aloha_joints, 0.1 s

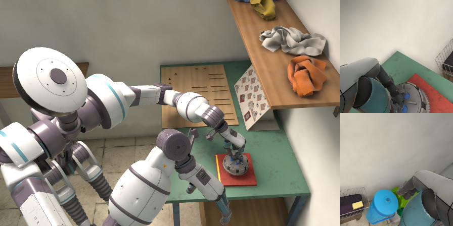R joints 108 14 -58 105 52 -114 70, 686 100 458, 0 1 -100, 100 0 0, 119, tips 21 -14 152, 30 130 154, 6 130 155. L joints 4 54 26 126 37 -83 41, 526 554 129, 0 0 -100, -88 -47 0, 0, tips 17 -46 153, 29 -68 155, 9 -55 87. Torso joints 474. Base. Camera 959 -336 1351, -50 52 -69, 75 66 -4
[0.076, 0.934, 0.448, 2.197, 0.647, -1.449, 0.720, 0.00, 0.017, -0.046, 0.153, 0.029, -0.068, 0.155, 0.009, -0.055, 0.087, 1.891, 0.251, -1.016, 1.829, 0.902, -1.983, 1.225, 1.00, 0.021, -0.014, 0.152, 0.030, 0.130, 0.154, 0.006, 0.130, 0.155, 0.474, 0.000, 0.000, 0.000]

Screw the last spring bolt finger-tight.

[0.076, 0.934, 0.447, 2.195, 0.647, -1.449, 0.719, 0.00, 0.018, -0.059, 0.150, 0.030, -0.056, 0.151, 0.009, -0.055, 0.086, 1.891, 0.250, -1.016, 1.828, 0.902, -1.983, 1.225, 1.00, 0.021, -0.014, 0.152, 0.030, 0.130, 0.154, 0.006, 0.130, 0.155, 0.473, 0.000, 0.000, 0.000]
